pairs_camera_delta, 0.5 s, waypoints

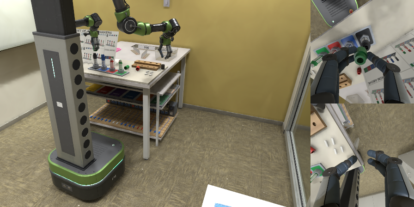R 69 -347 1805, -2 90 44, 75 31 -59, 24, tips 0 -21 145, 12 20 147, -12 20 147. L -485 -447 1973, -2 90 44, -56 -37 74, 21, tips 0 18 145, 12 -21 147, -12 -21 146. Base. Camera 1437, 2 -89 -45

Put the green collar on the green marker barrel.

R: position x=+0 y=+0 z=+0 grip=-1 thumb thumb_x=+0 thumb_y=+0 thumb_z=+0 index index_x=+0 index_y=+0 index_z=-1 middle middle_x=+0 middle_y=+0 middle_z=+0 | L: position x=+192 y=+60 z=-79 rotation rx=-0.7 ry=-2.1 rz=-1.6 grip=-15 thumb thumb_x=+0 thumb_y=-11 thumb_z=-4 index index_x=+0 index_y=+10 index_z=-3 middle middle_x=+0 middle_y=+8 middle_z=-2 | base forward=+0 left=+0 turn_left=+0.0
